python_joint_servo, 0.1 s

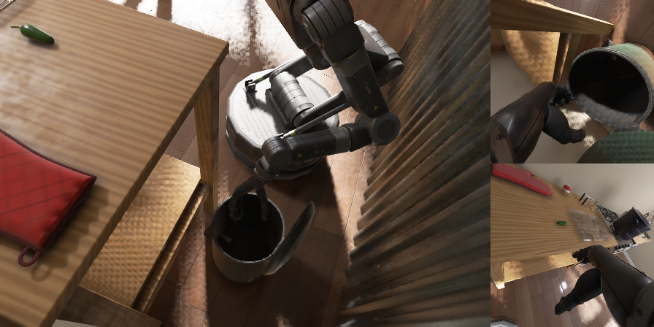R joints 157 7 -67 86 -85 114 -98, 435 41 1062, 0 0 -100, 100 0 0, 96, tips 15 -12 123, 21 106 124, 4 106 125, -13 107 122, -28 104 102. L joints -9 37 14 120 17 -60 -50, 390 477 454, 15 74 -66, -67 57 48, 65, tips 15 -6 124, 21 -87 125, 4 -86 125, -12 -87 122, -28 -89 109. Torso joints 52. Camera 610 761 1367, -26 -43 -86, -92 39 8
right.servo_j([2.741, 0.122, -1.164, 1.508, -1.483, 1.995, -1.713])
right.gripper.move(0.096)
right.move_thumb(0.015, -0.012, 0.123)
right.move_index(0.021, 0.106, 0.124)
right.move_middle(0.004, 0.106, 0.125)
right.move_ring(-0.013, 0.107, 0.122)
right.move_little(-0.028, 0.104, 0.102)
left.servo_j([-0.162, 0.652, 0.243, 2.089, 0.299, -1.039, -0.864])
left.gripper.move(0.065)
left.move_thumb(0.015, -0.006, 0.124)
left.move_index(0.021, -0.087, 0.125)
left.move_middle(0.004, -0.086, 0.125)
left.move_ring(-0.012, -0.087, 0.122)
left.move_little(-0.028, -0.089, 0.109)
torso.move(0.052)

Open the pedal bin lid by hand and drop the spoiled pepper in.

left.servo_j([-0.076, 0.682, 0.235, 2.122, 0.218, -1.285, -0.803])
left.gripper.move(0.066)
left.move_middle(0.004, -0.087, 0.125)
left.move_ring(-0.012, -0.087, 0.121)
